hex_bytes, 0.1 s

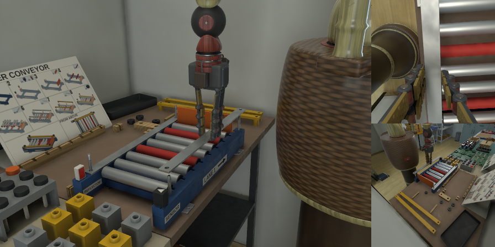R 54 343 828, 0 100 0, -86 0 51, 27. Base. Camera 487, -1 36 93, 100 2 0

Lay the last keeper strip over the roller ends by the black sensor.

803804811800800800FF4800800800
